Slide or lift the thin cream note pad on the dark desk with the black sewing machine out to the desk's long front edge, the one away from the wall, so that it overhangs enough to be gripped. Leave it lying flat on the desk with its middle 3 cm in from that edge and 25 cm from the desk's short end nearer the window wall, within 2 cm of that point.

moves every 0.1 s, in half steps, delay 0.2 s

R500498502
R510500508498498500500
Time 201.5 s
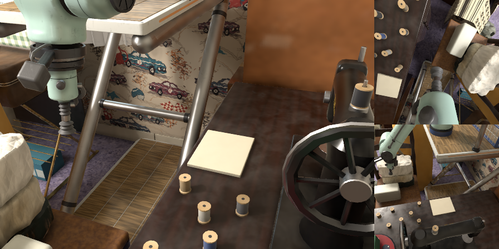C531 R450566355494599484404489473040e486449415

R524504518496494498500
R544510534492484496500
R562518546488476494500
R562518546488474494500
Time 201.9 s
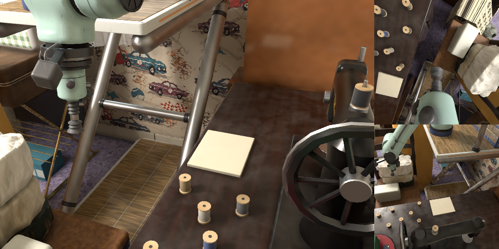C531 R458568360497598479407490465040e486446417

R546514534488478494500
R536512528490482494500e442468462
R532510530492484494500e446476464
R536512532492480492500e498500498
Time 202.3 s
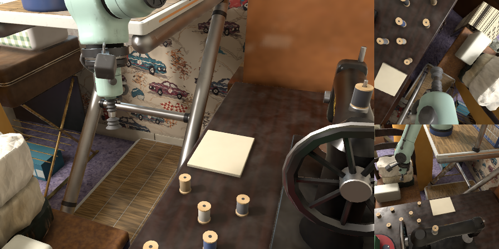C531 R467572366504596472412490453040e478439414

R540514532490476492500e562530544
R546516532486472492500e590546568
R552520538486468492500
R556526544488466492500
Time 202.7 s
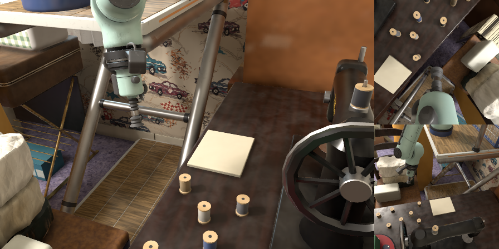C531 R476575374514593466421490439040e486444420

R560530548492464494500
R560534552498462500500
R564540556502464504500
R566546558506466506500e532538536
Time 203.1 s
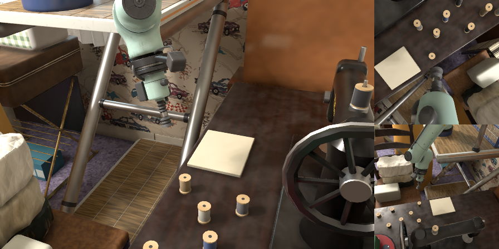C531 R488582384526591467440488421040e499454433

R564554560508470508500
R560558554508478510500
R550558546510488510500
R536552534512496510500
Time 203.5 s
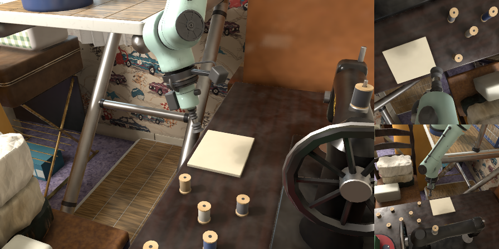C531 R502594396527594478460490409040e505462439

R522540522512500510500
R512526512508500508500
R506510506
hold
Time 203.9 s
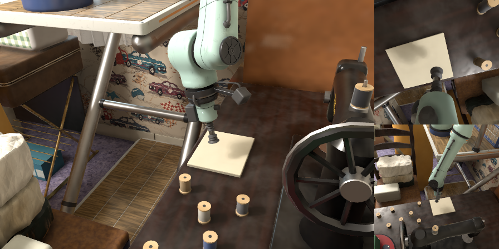C531 R508604401520597486462494408040e504467432

hold
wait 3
R498496502
hold
hold
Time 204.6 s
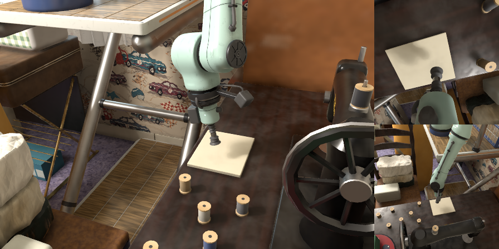C531 R508604401520597486462494408040e504467431

R498508512506500508460e494502484
R506514512510500512500e488504472
R514514504510500512500e506514502
R512518502510500514500e532532550
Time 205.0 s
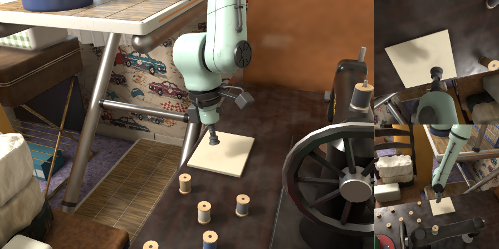C531 R509606403514599491462497408000e502467428

R508520506510500518500
R502524504508500518500
R500528504508500514500
R498528502
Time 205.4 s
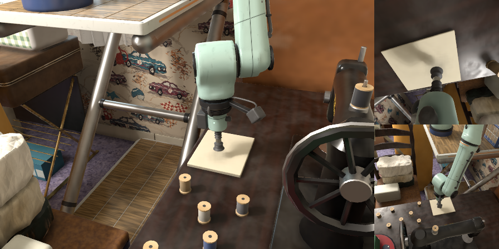C531 R511610403503600498463499407000e510476442

R498522502502500502500
hold
hold
R500496502
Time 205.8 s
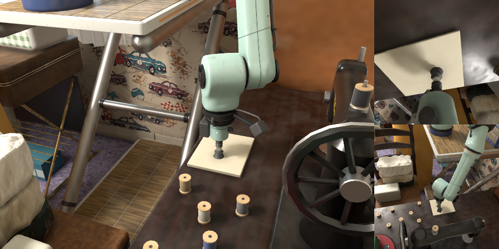C531 R511615403500600500462500407000e511482443

R500486502
R500470502
R500464502
R500474502
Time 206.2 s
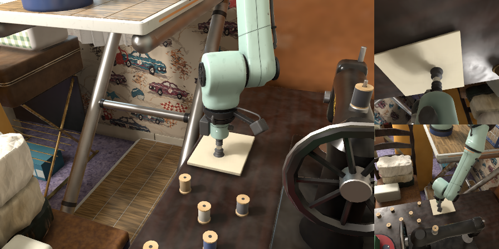C531 R511612403500600500462500407000e511479444

hold
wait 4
R500500500
hold
R500498500
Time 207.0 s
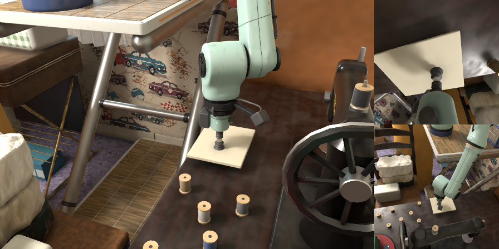C531 R511609403500600500462500407000e511477445

hold
hold
R500498520
R502496542
R504496568
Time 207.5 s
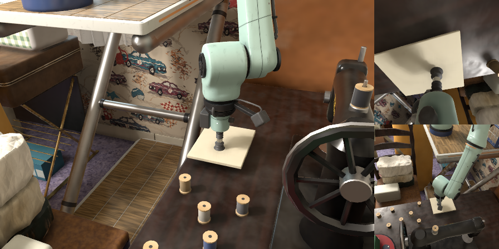C531 R511609405500600500462500407000e511477446

R506496590
R504496602
R506498608
R506502602
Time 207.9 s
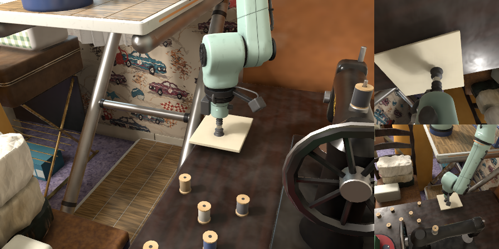C531 R512608423500600500462500407000e512473456

R504508590e504496546
R502518570e502504520
R502524550e504514506
R502524530e504518498
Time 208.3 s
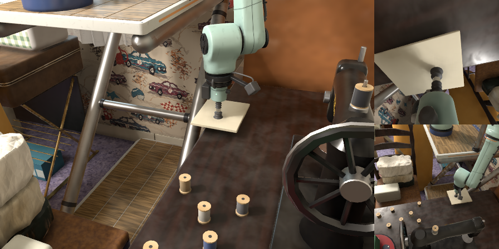C531 R513611442500600500462500407000e513472466

R502520512500500500530e504516494
R500510502e502510494
hold
hold
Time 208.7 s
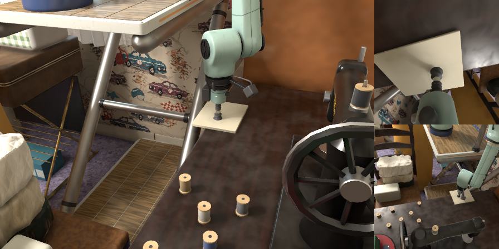C531 R513615446500600500463500407000e514475466

hold
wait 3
R500490500
R502478500
R504464496498500494500
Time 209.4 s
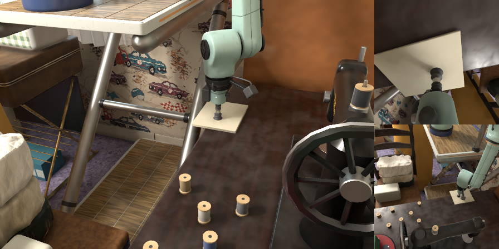C531 R513615446500600500463500407040e514475466

R508450488496500488500
R512448480494500480500
R518450476492500474500e440446316
R522452470490500470500e426468314
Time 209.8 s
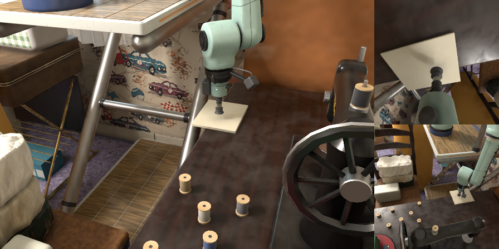C531 R515605444509600498463501407040e509464452

R526454470488500466500e428488348
R528458468488500464500e438500386
R530464466488500466500
R532466464486500468500
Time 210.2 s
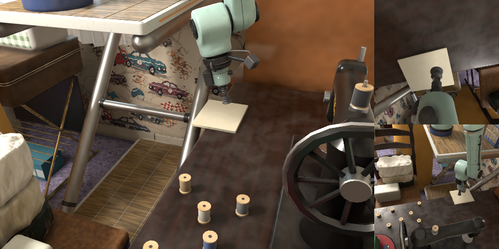C531 R520596437529595490463502407040e495459419

R530466464486500470500
R526472468490502478500
R520480476492502486500
R512490488
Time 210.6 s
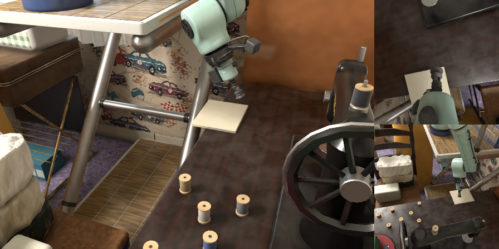C531 R526589429550585482463502407040e487460409

hold
hold
R498498502
hold
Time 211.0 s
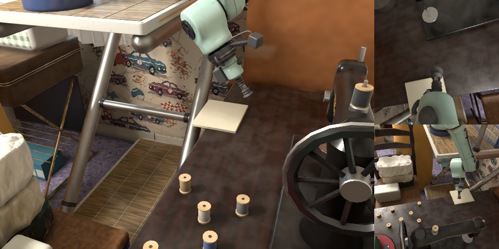C531 R529588427553582480463501407040e487460408

R498498502500500498500
hold
hold
hold
hold
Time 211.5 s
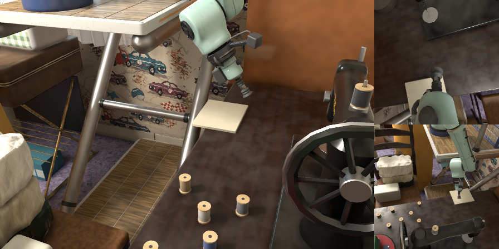C531 R528588427554582480463502407040e486460408

hold
hold
hold
hold
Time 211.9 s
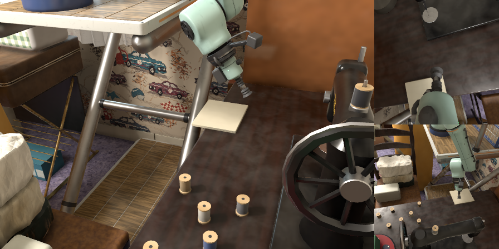C531 R528588427554582480463502407040e486460408

hold
hold
hold
hold
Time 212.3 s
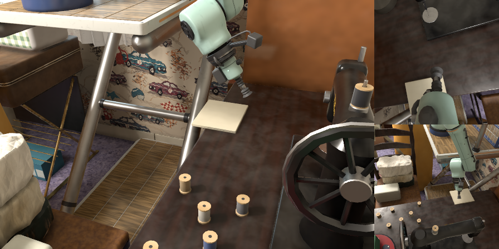C531 R528588427554582480463502407040e486460408

done
